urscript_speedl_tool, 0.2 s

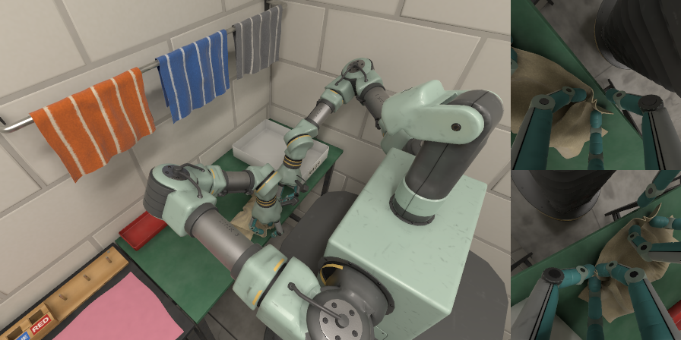R 68 779 601, -22 94 -26, -98 -20 9, 1, tips 0 -9 143, 8 3 143, -8 3 143. L 19 791 491, 3 100 -3, 70 -5 -72, 32, tips 0 25 146, 22 -12 145, -20 -11 145. Base. Camera 1625, -2 72 70, 100 3 0

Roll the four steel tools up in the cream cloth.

speedl(in_tool([0.000, 0.000, 0.000, 0.00, 0.00, 0.00]), a=5) # right
rq_move(207) # right
set_thumb([0.000, 0.000, 0.000]) # right
set_index([0.000, 0.000, 0.000]) # right
set_middle([0.000, 0.000, 0.000]) # right
speedl(in_tool([0.000, -0.002, -0.002, 0.00, 0.00, 0.00]), a=5) # left
rq_move(216) # left
set_thumb([0.000, -0.012, -0.001]) # left
set_index([-0.017, 0.010, -0.003]) # left
set_middle([0.009, 0.010, -0.005]) # left
set_base([0.000, 0.000, 0.00])
